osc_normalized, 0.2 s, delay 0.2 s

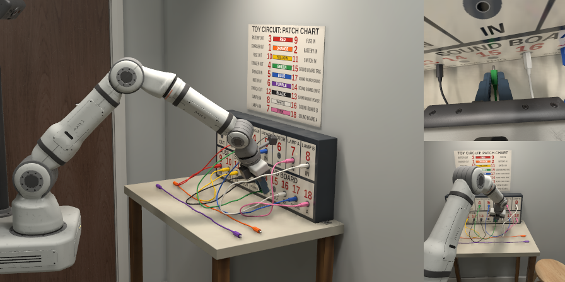R 752 31 58, 41 31 -86, 34 -92 -17, 12. Base. Camera 327 -1771 592, 14 97 -20, 99 -14 1

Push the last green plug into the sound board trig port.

[0.048, 0.010, 0.004, 0.000, 0.000, 0.000, 1.00, 0.000, 0.000, 0.000]
